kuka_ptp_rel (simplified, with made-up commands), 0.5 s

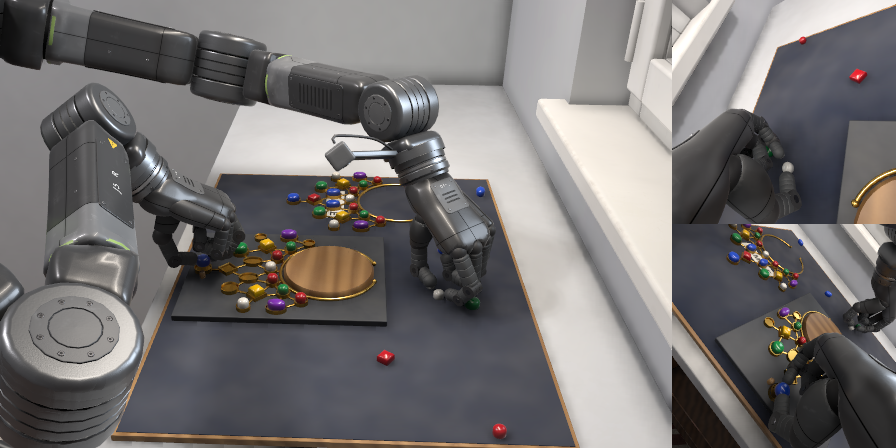R joints 75 18 -82 129 35 -99 78, 372 34 24, 0 0 -100, 93 37 0, 4, tips 17 33 106, 18 60 108, 6 45 62, -10 42 56, -22 42 51. L joints 83 15 -71 63 73 -58 -7, 654 5 11, 0 0 -100, -64 77 0, 8, tips 18 -31 106, 18 -64 107, 7 -44 74, -10 -40 66, -21 -39 59. Torso joints 184. Base. Camera 556 -702 491, -3 88 -48, 100 4 1

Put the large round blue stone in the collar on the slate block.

R: PTP_REL {A1 -0.14, A2 0.10, A3 -0.12, A4 -0.02, A5 -0.21, A6 0.14, A7 -0.04}
R: GRIP(0.0)
L: PTP_REL {A1 -0.16, A2 0.03, A3 0.00, A4 0.05, A5 -0.11, A6 0.10, A7 0.01}
L: GRIP(3.3)
L: SET_thumb({thumb_x 0.0, thumb_y 1.5, thumb_z 0.8})
L: SET_index({index_x 0.1, index_y -0.5, index_z 0.8})
L: SET_middle({middle_x -0.2, middle_y 0.0, middle_z 1.4})
L: SET_ring({ring_x 0.1, ring_y 0.1, ring_z 0.7})
L: SET_little({little_x -0.8, little_y 0.0, little_z 0.8})
